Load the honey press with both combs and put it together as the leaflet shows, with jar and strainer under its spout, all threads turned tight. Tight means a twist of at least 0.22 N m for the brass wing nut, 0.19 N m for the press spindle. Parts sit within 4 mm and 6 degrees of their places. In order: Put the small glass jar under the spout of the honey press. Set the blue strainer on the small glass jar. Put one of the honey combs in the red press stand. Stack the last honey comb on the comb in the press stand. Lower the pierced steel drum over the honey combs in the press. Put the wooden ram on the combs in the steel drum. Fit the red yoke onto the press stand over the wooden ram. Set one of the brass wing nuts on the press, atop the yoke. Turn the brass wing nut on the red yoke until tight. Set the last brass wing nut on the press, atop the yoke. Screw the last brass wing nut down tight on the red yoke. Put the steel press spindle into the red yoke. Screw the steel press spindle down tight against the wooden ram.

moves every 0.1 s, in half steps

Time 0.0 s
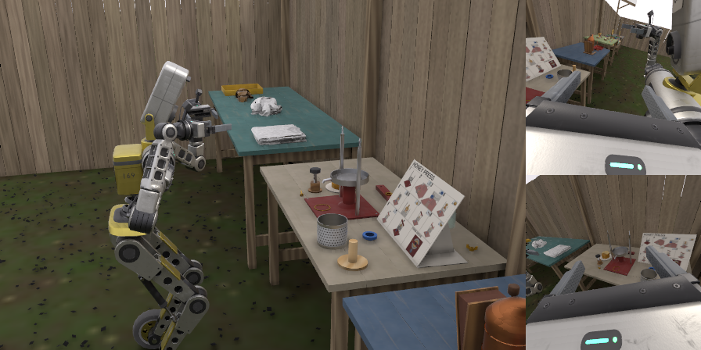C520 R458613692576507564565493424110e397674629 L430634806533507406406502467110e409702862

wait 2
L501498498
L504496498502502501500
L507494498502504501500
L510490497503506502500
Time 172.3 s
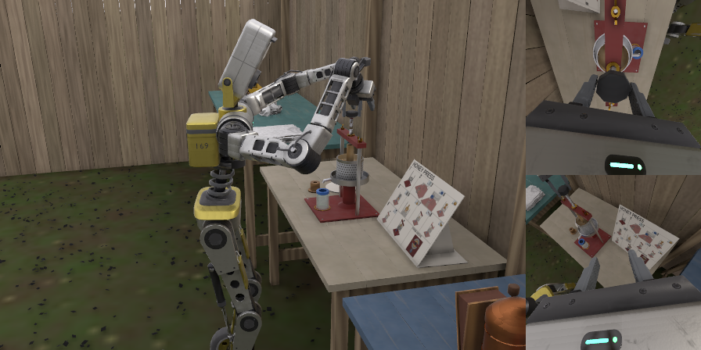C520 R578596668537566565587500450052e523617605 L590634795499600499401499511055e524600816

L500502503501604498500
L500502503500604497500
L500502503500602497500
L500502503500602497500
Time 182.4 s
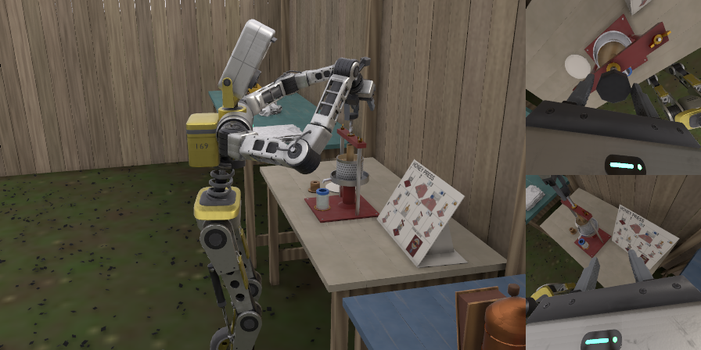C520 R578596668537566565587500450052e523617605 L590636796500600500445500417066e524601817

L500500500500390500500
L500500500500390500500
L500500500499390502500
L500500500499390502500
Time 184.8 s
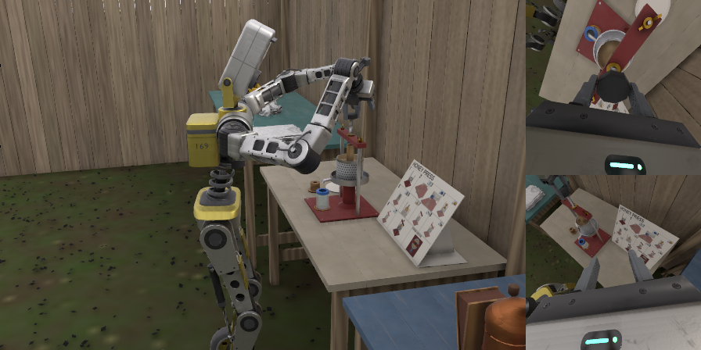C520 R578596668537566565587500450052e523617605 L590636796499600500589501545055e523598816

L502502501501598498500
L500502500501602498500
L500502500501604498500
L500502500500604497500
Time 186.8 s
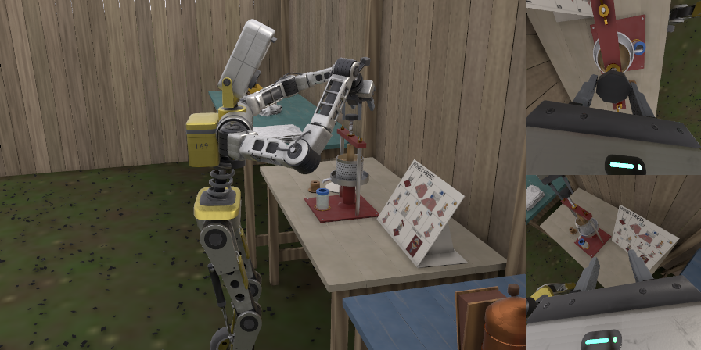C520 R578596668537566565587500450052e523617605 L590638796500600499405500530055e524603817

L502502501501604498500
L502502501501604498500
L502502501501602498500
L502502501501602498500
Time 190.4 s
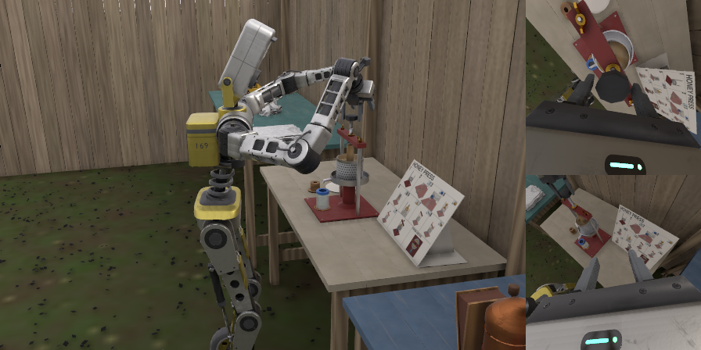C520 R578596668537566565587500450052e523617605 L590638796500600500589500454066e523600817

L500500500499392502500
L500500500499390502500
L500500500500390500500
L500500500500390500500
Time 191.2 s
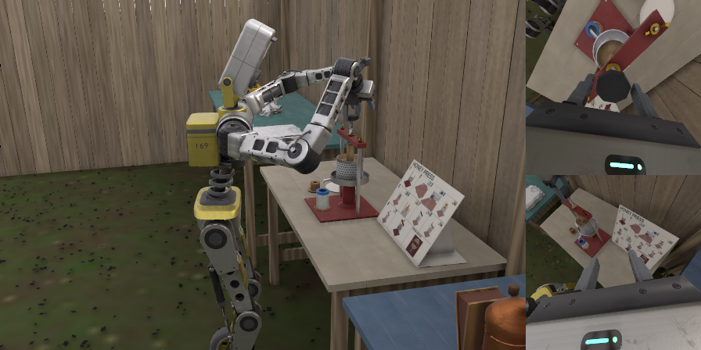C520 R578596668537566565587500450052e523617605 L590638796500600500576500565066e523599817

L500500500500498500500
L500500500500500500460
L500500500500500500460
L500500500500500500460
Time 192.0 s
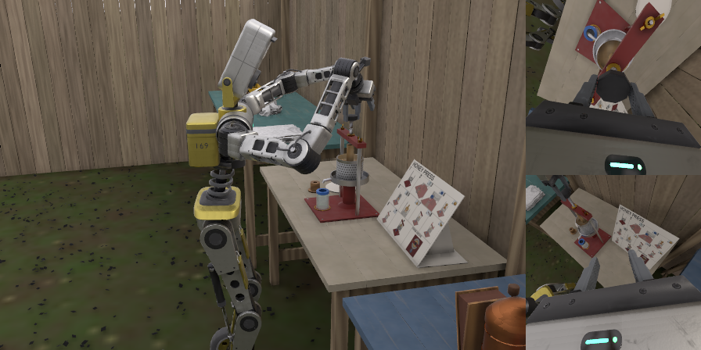C520 R578596668537566565587500450052e523617605 L590638796499600500589500546055e523599817

L502502501501600498500
L502502501501604498500
L502502501501602498500
L502502501500602497500
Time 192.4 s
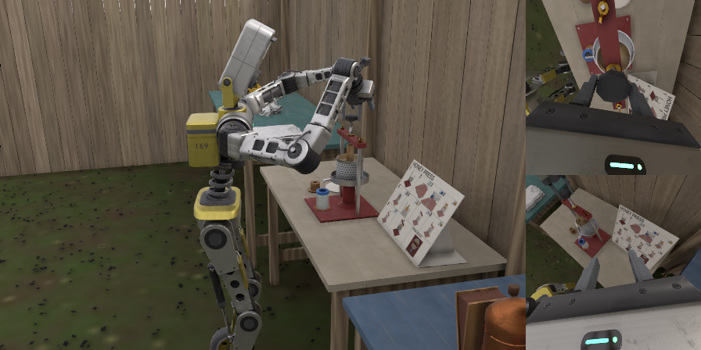C520 R578596668537566565587500450052e523617605 L590638796499600500596501470055e523600817

L502502501500604497500
L502502501500604497500
L502502501500602497500
L502502501500602497500
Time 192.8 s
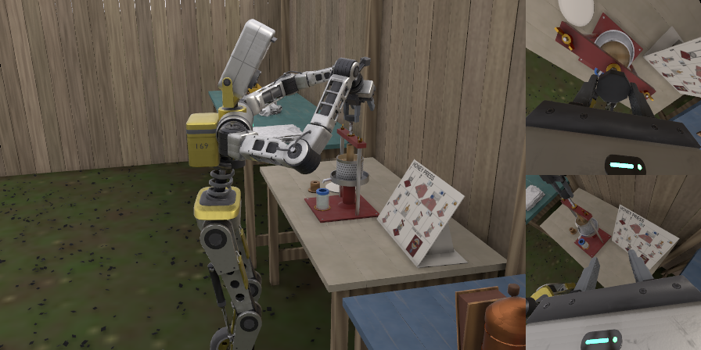C520 R578596668537566565587500450052e523617605 L590639796500600501547501411055e524601817

L502502501498604499500
L502502501498604499500e499496502
L502502501498602499500
L502502501498602499500
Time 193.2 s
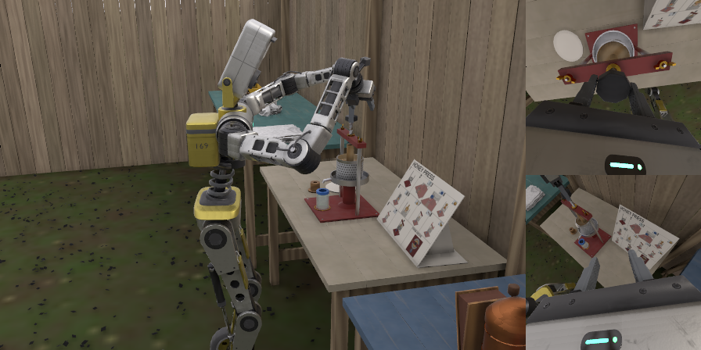C520 R578596668537566565587500450052e523617605 L590639796500600501470501405055e523601818

L502502501498604499500
L502502501498604499500
L502502501500602500500
L500502500500602500500
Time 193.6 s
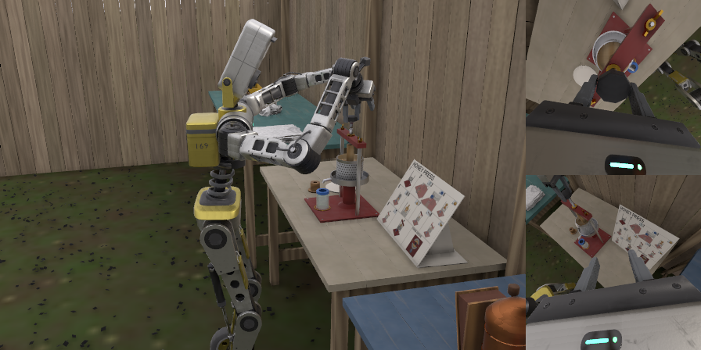C520 R578596668537566565587500450052e523617605 L590639796500600500411500454055e523602818

L500502500500604500500
L500502500500604500500
L500502500501602498500
L500502500501602498500
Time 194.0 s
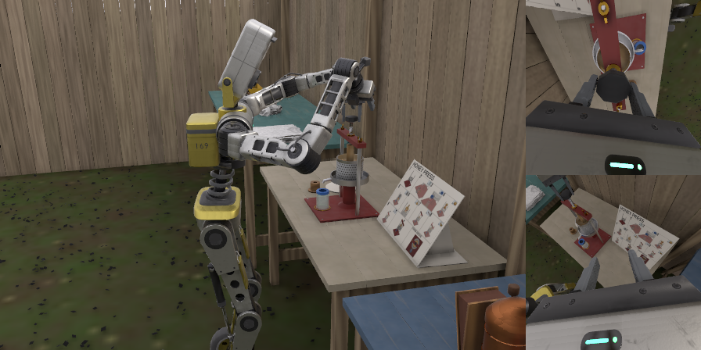C520 R578596668537566565587500450052e523617605 L590639796500600500404500530055e524603818

L500502500500604500500
L500502500498604499500e500496500
L500502500498604499500
L500502500498602499500
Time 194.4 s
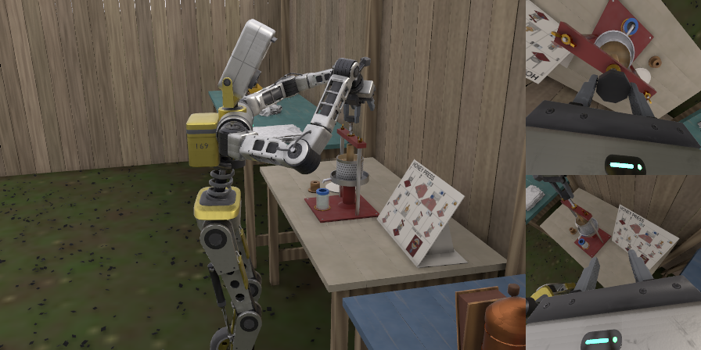C520 R578596668537566565587500450052e523617605 L590640796499600500454500589055e524603817

L500502500498602499500
L500502500498596499500
L500502500498560499500
L500500500498522499500
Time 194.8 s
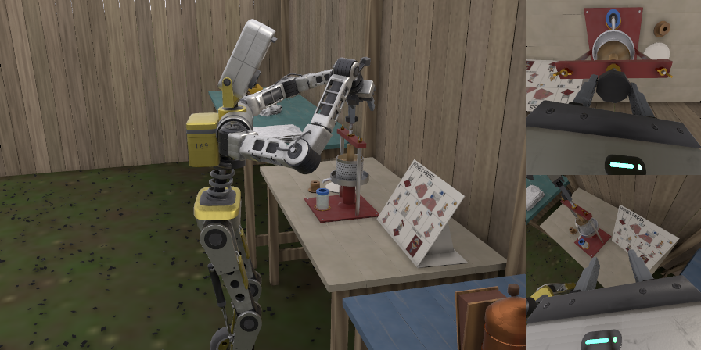C520 R578596668537566565587500450052e523617605 L590640796499600500508500600055e524604817

hold
hold
L500500500500498500511
hold
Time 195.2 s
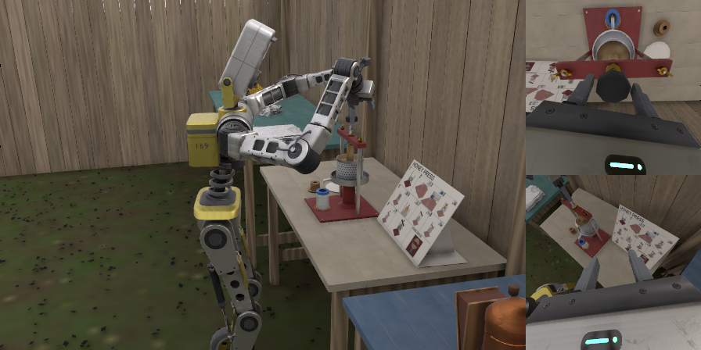C520 R578596668537566565587500450052e523617605 L590640796499600500508500600066e524604817

L500500500500492500500
L500500500497454500500
L500500500497412500500
L500502500500394500500
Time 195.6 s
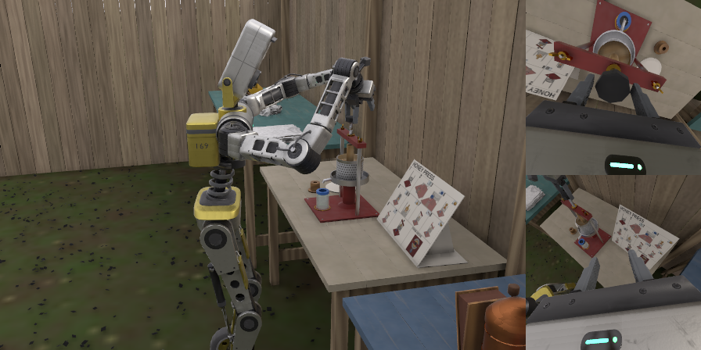C520 R578596668537566565587500450052e523617605 L590640796500600499464501593066e524604818

L500500500500392500500
L500500500499392502500e497492500
L500500500499390502500
L500500500500390500500
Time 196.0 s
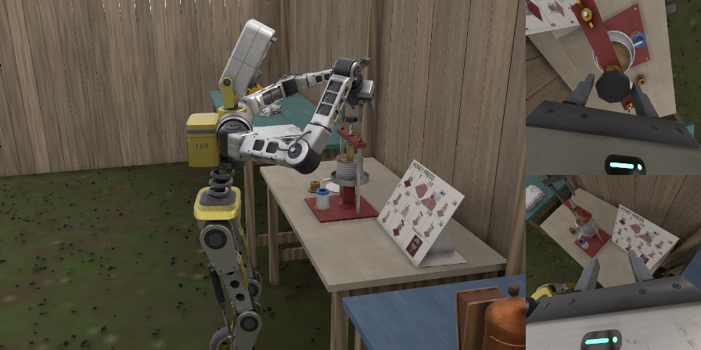C520 R578596668537566565587500450052e523617605 L590640796500600499407500536066e524603818

L500500500500390500500
L500500500500390500500
L500500500499392502500
L500500500499392502500
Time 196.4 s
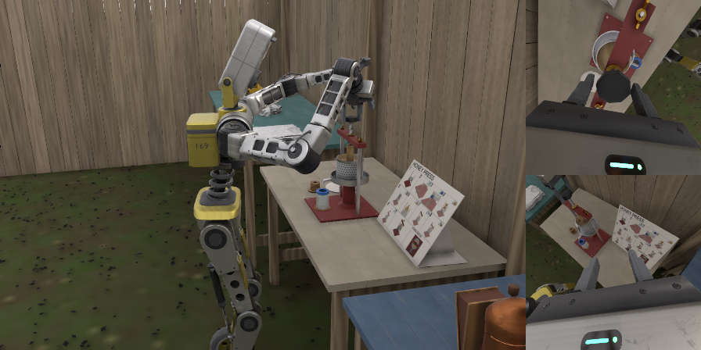C520 R578596668537566565587500450052e523617605 L590640796500600499411500455066e523603818

L500500500500390500500
L500500500500390500500e500492500
L500500500500390500500
L500500500499390502500
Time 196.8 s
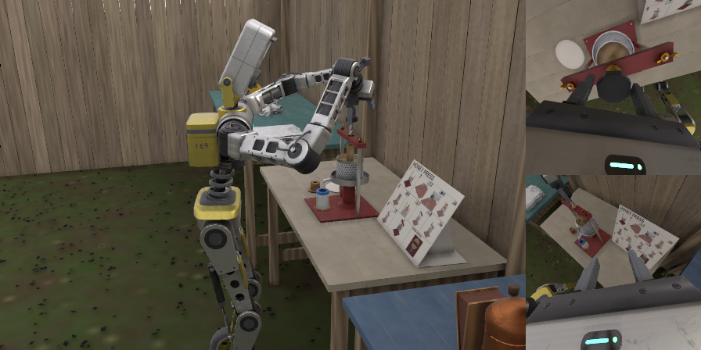C520 R578596668537566565587500450052e523617605 L590640796501600500474500403066e523602818

L500500500499392502500
L500500500500392500500
L500498500500390500500
L500498500499390502500
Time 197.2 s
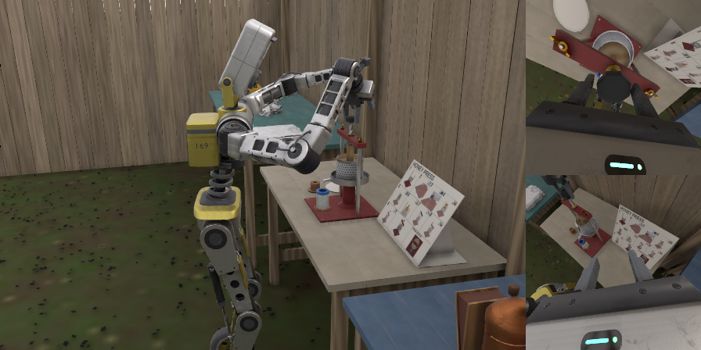C520 R578596668537566565587500450052e523617605 L590640796501600500554500416066e523602818

L500500500499390502500e500490497
L500502500502390501500
L500500500502392501500
L501500498500392500500
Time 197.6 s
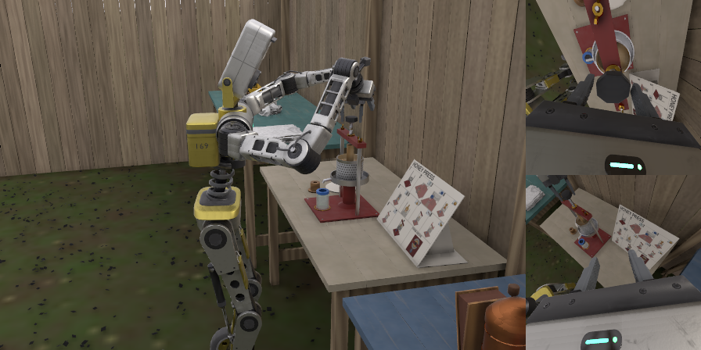C520 R578596668537566565587500450052e523617605 L590640796500600501599500483066e523601817

L500500500500390500500
L500500500499390502500
L500500500499398502500
L500500500500430500500
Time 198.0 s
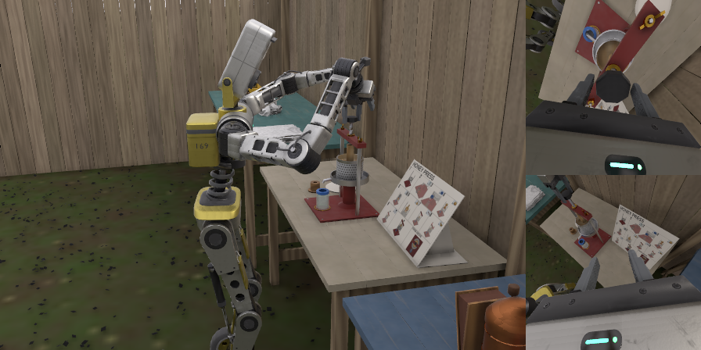C520 R578596668537566565587500450052e523617605 L590640796499600500582501557066e523600817

L500500500500464500500
L499500502500486500500
hold
L500500500
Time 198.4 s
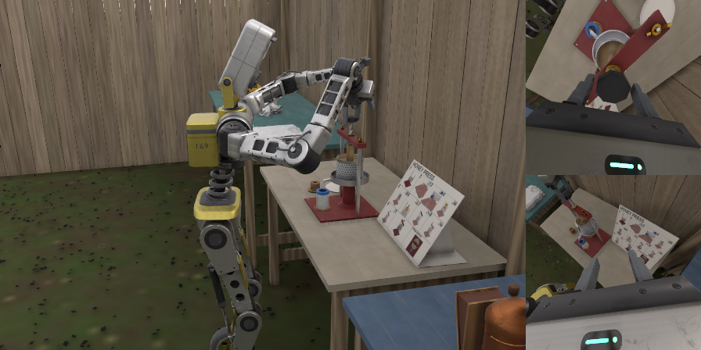C520 R578596668537566565587500450052e523617605 L590640796499600500576500565066e523600817

L500500500500500500460
L500500500500500500460
L500500500500500500460
L500500500500500500490
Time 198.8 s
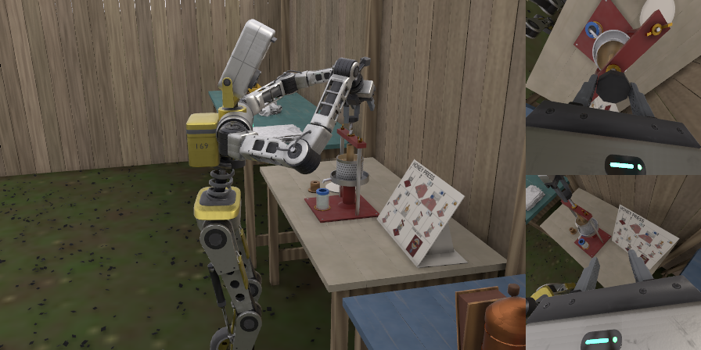C520 R578596668537566565587500450052e523617605 L590640796499600500576500565055e523600817

L500500500500508500490
L500500500500544500490
L500502500500582500500
L502502501500600500500e497498500
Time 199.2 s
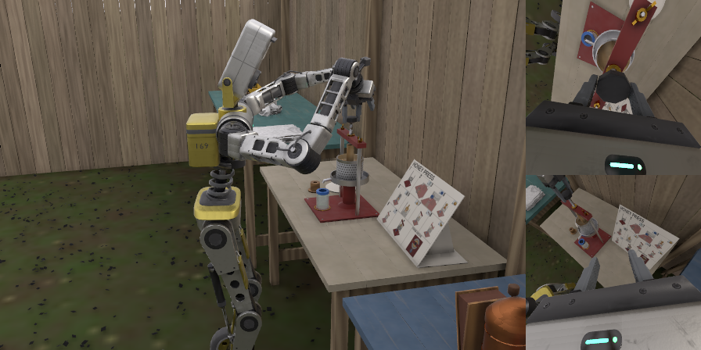C520 R578596668537566565587500450052e523617605 L590640796499600500596501528055e523601817

L502502501501602498500
L500502500500602497500
L500502500500604497500
L502502501500604497500
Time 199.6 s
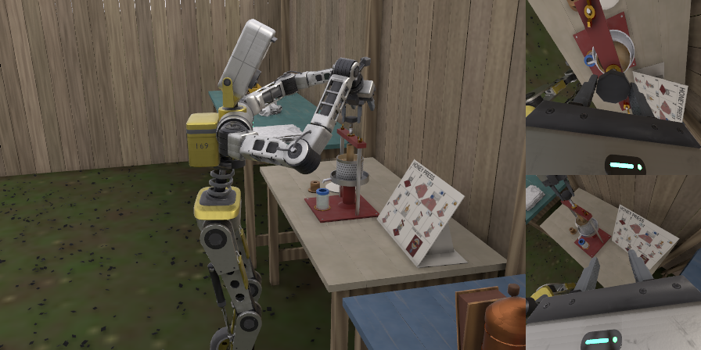C520 R578596668537566565587500450052e523617605 L590640796499600501588501452055e523601817

L502502501500604497500
L500502500500602497500
L500502500500602497500
L500502500498604499500
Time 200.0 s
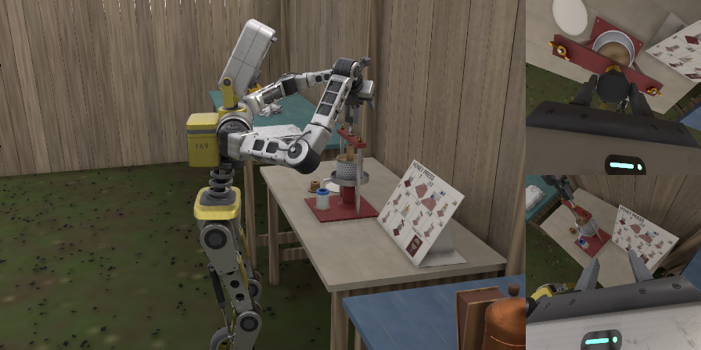C520 R578596668537566565587500450052e523617605 L590641796500600501528501404055e523602818

L500502500498604499500
L500502500498602499500e498498503
L500502500498602499500
L500502500498604499500
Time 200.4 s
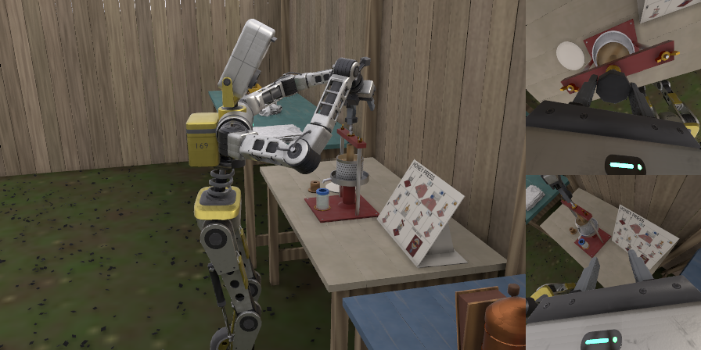C520 R578596668537566565587500450052e523617605 L590641796501600500452501412055e523602818

L500502500500604500500
L500502500500602500500
L500502500500602500500
L502502501500604500500
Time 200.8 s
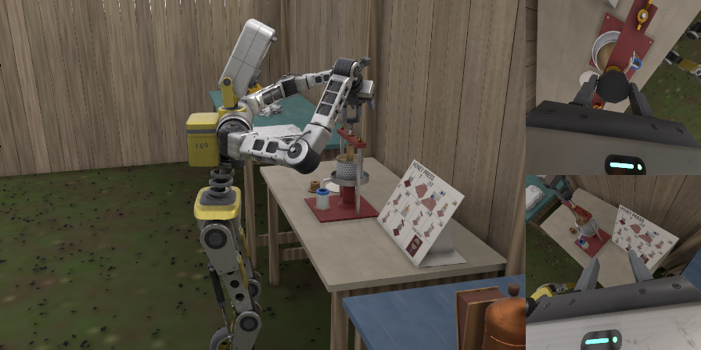C520 R578596668537566565587500450052e523617605 L590641796500600499404500472055e523604818

L502502501500604500500
L502502501500602500500
L502502501501602498500
L502502501501604498500
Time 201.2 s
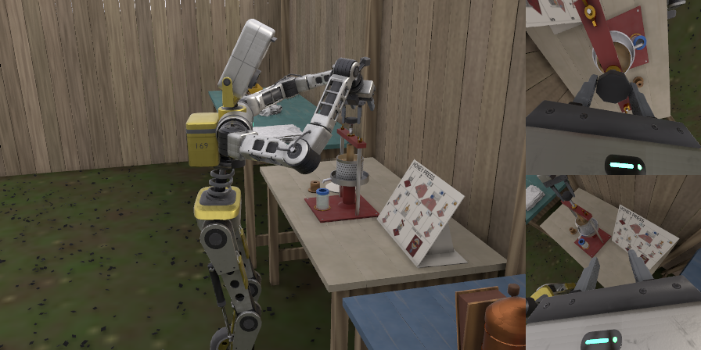C520 R578596668537566565587500450052e523617605 L590641796499600499412500548055e524605818

L502502501501604498500e497496500
L502502501501602498500
L502502501498602499500
L502502501498604499500
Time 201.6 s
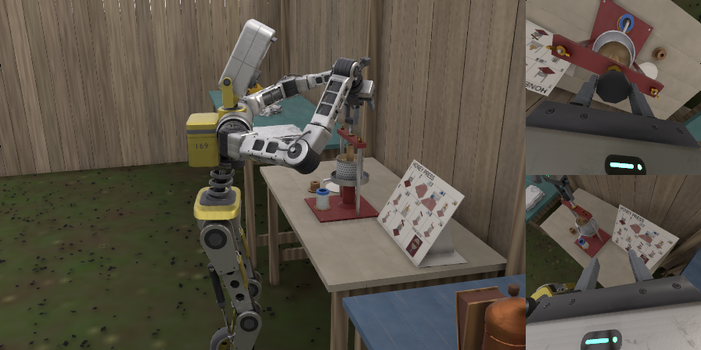C520 R578596668537566565587500450052e523617605 L590642796499600500472500596055e524604818

L502502501498596499500
L502500501498560499500
hold
hold
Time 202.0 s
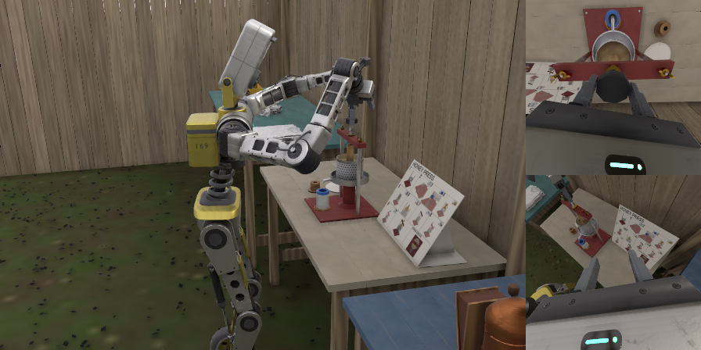C520 R578596668537566565587500450052e523617605 L590642796499600500508500600055e524605818

L502500501498500499500
hold
L502500501498498499511
hold
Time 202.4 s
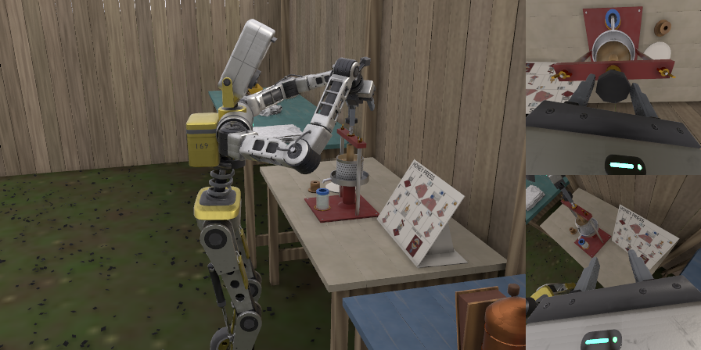C520 R578596668537566565587500450052e523617605 L590642796499600500508500600066e524605818

hold
L498500499500500500500
L498500499500494500500
L500500500500458500500
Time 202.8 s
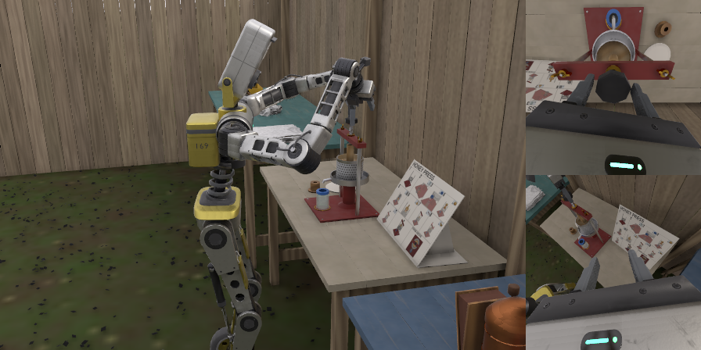C520 R578596668537566565587500450052e523617605 L590642796499600500502500600066e524605818

L500500500500418500500
L500500500500402500500
L500498500500400500500
L500500500499398502500e497492500
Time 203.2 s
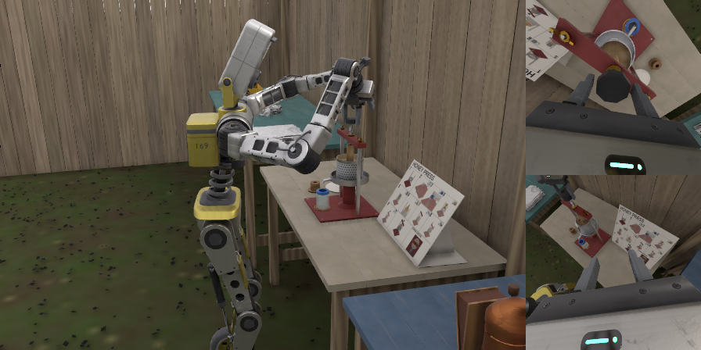C520 R578596668537566565587500450052e523617605 L590642796500600500434500575066e524605818

L500500500499398502500
L501500498500400500500
L501500498500400500500
L500500500500398500500
